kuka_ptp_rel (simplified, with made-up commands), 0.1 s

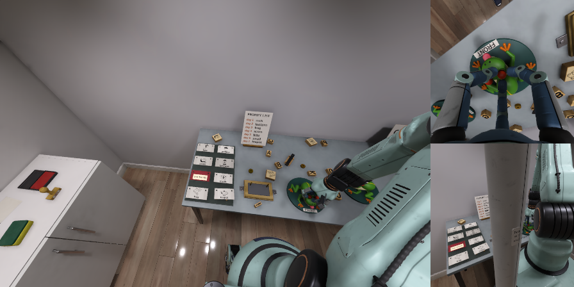R joints 34 33 130 8 14 -71, 307 -208 76, 0 0 -100, 87 49 0, 20, tips 0 -18 146, 16 9 146, -15 9 146. Torso joints 324. Base. Camera 42 219 768, 61 7 -79, 11 -99 0

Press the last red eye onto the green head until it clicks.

PTP_REL {A1 -0.02, A2 -0.76, A3 0.18, A4 -0.31, A5 0.55, A6 0.34}
GRIP(25.8)
SET_thumb({thumb_x 0.0, thumb_y -1.0, thumb_z -0.1})
SET_middle({middle_x -1.5, middle_y 0.9, middle_z -0.2})
